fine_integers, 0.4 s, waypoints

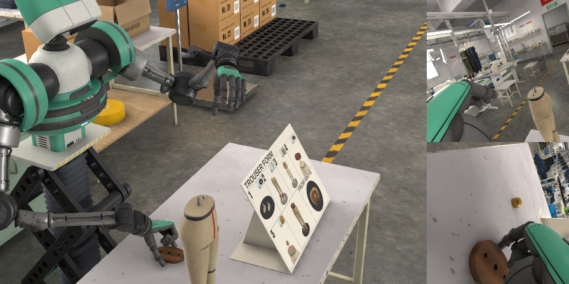R 376 -46 16, 42 7 -90, -15 99 0, 49, tips 15 3 125, 15 91 126, 6 43 74, -10 40 65, -21 39 59. L 505 72 462, 12 -62 -78, -61 57 -55, 96, tips 15 12 123, 21 -106 124, 4 -106 125, -13 -107 122, -28 -104 102. Base. Camera 1194 -1230 1103, -43 78 -45, 88 47 -3
37569,-4639,1554,-2001,26945,506,4937,1547,284,12492,1509,9115,12594,620,4327,7366,-988,4002,6530,-2142,3882,5950,50504,7218,46171,9868,-26963,10027,9600,1505,1200,12308,2111,-10566,12423,398,-10619,12530,-1256,-10691,12154,-2811,-10442,10219,0,0,0

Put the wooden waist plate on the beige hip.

37550,-4648,1566,-1865,26994,579,4411,1549,595,12446,1510,8737,12535,620,4331,7432,-1002,3995,6492,-2134,3886,5989,50452,7280,46089,10011,-27059,10049,9600,1504,1195,12310,2112,-10563,12425,398,-10616,12531,-1257,-10692,12153,-2812,-10441,10220,-6,-28,-2
